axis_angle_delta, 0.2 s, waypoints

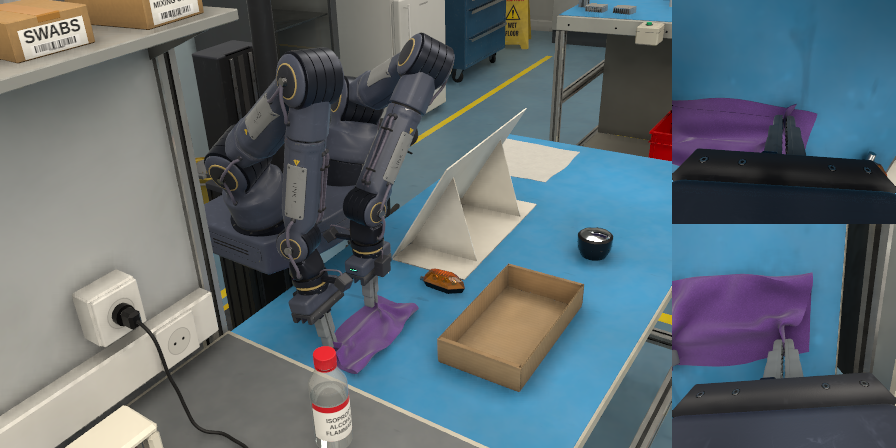R 322 -268 24, 20 2 -98, 9 -100 0, 3. L 306 -107 22, -1 0 -100, -9 100 0, 4. Base. Camera 1096 -1091 880, -59 66 -47, 78 63 -8

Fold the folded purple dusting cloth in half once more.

right position: 0.0 0.0 -0.2; rotation: -0.37 -0.01 -0.93 0.2; gripper: 0.0
left position: 0.0 0.0 -0.3; rotation: 0.51 -0.46 0.73 0.1; gripper: 0.6
base: 0.0 0.0 0.0
